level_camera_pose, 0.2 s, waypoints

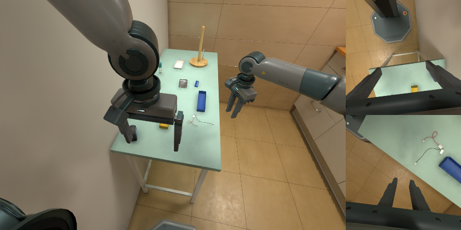R 288 523 497, 0 100 -1, -30 1 96, 35. L -59 358 225, 0 100 0, -98 0 19, 128. Camera 1497, 0 74 68, 100 0 0
R572631374500600499470501596035 L485589306500600500402500519128

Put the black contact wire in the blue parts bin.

R565637377500600500492500600026
